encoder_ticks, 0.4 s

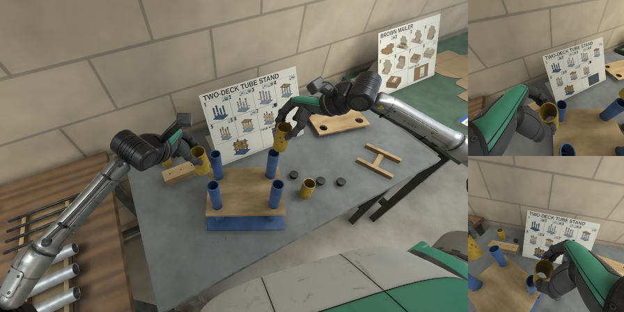R joints 99 83 -69 117 -90 67 -123, 503 -266 316, 5 47 -88, 98 -19 -5, 35, tips 15 20 124, 24 70 125, 6 71 125, -10 43 56, -22 42 51. L joints 103 37 -78 99 80 -64 68, 554 -17 295, -13 -46 -88, -99 14 7, 35, tips 15 -21 124, 24 -72 126, 7 -72 125, -10 -43 56, -22 -42 51. Torso joints 213. Base. Camera 164 43 770, 56 -25 -79, -45 -89 -4
3173,2991,1263,3381,1022,2806,650,35,15,20,124,24,70,125,6,71,125,-10,43,56,-22,42,51,3215,2465,1159,3177,2955,1320,2817,35,15,-21,124,24,-72,126,7,-72,125,-10,-43,56,-22,-42,51,213,0,0,2048

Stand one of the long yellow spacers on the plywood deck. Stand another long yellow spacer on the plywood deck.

3173,2967,1271,3381,1062,2809,608,21,18,41,120,23,61,123,6,62,122,-11,43,56,-21,42,51,3259,2322,1160,3037,2929,1290,2871,21,17,-41,120,23,-61,123,6,-62,122,-10,-43,56,-21,-42,51,215,0,0,2048
